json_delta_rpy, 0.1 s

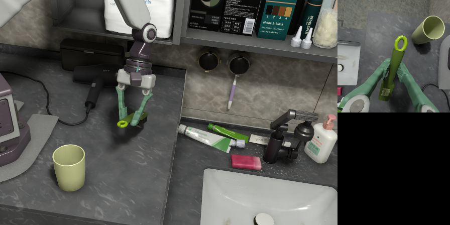R 300 -241 128, -34 -26 -90, -59 81 -1, 11. Camera -111 -850 703, 53 60 -60, 79 -61 9

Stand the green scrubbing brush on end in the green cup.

{"arm": {"position": {"x": -12.2, "y": -1.3, "z": 11.9}, "rotation": {"roll": -2.5, "pitch": 3.3, "yaw": 0.0}, "grip": 0.00}}
